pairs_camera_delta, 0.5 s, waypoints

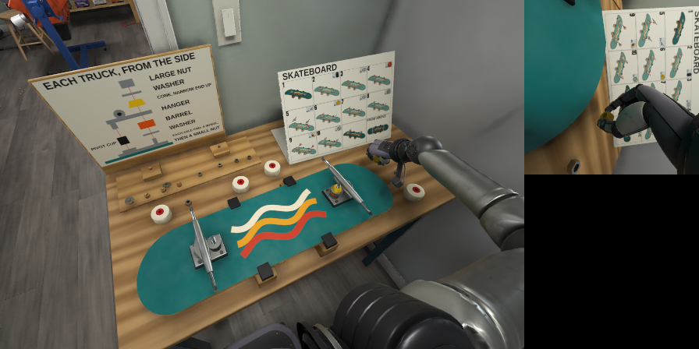R 367 -46 764, 32 32 89, -68 -57 45, 7, tips 13 25 104, 13 51 105, 6 37 55, -8 34 49. Base. Head -25 52. Camera 634, 0 -62 -79

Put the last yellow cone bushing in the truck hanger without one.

position x=+1 y=-15 z=-20 rotation rx=+0.0 ry=+0.1 rz=+0.0 grip=-7 thumb thumb_x=+1 thumb_y=+12 thumb_z=-4 index index_x=+2 index_y=-13 index_z=-4 middle middle_x=+0 middle_y=+1 middle_z=-2 ring ring_x=+0 ring_y=+1 ring_z=-2 | base forward=+0 left=+0 turn_left=+0.0
